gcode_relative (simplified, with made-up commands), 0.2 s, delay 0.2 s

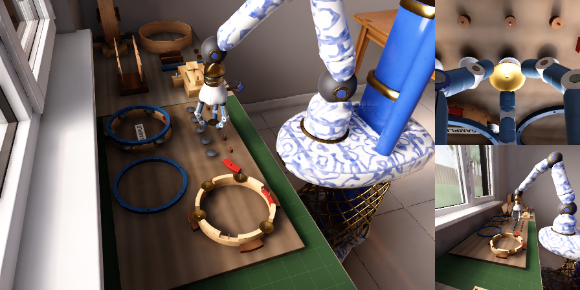R 418 -113 108, 1 -1 -100, 48 88 -1, 32, tips 0 -24 147, 21 12 147, -21 12 147. Base. Camera 667 697 758, -23 -71 -67, -95 30 1

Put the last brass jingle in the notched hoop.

G91 G1 X9.0 Y46.3 Z-0.2 A0.0 B0.0 C0.0 S17.5
